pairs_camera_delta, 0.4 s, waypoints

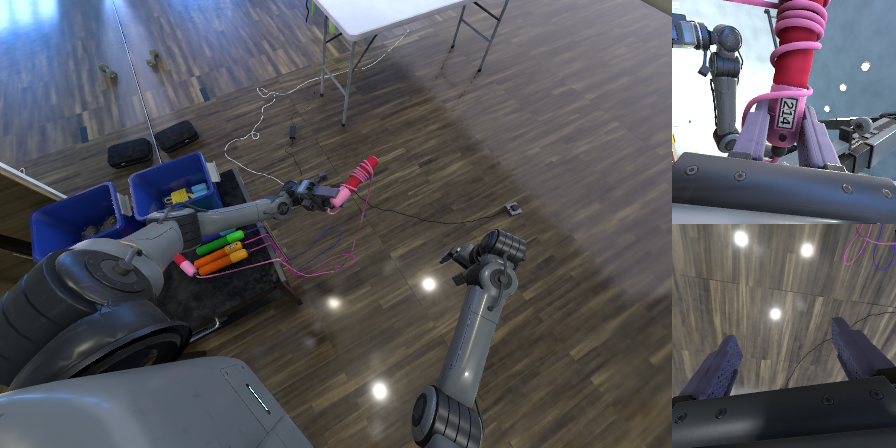R 364 139 739, 0 41 91, -73 -62 28, 94. L 6 -71 681, 71 14 -69, -54 -52 -66, 32. Base. Head 43 66. Camera 901, 0 -41 -91

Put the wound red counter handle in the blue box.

R: position x=+0 y=+0 z=+0 | L: position x=-37 y=-23 z=+11 rotation rx=-45.6 ry=+6.0 rz=+27.5 grip=-12 | base forward=+0 left=+0 turn_left=+0.0 | head pan=-0.2 tilt=+0.0
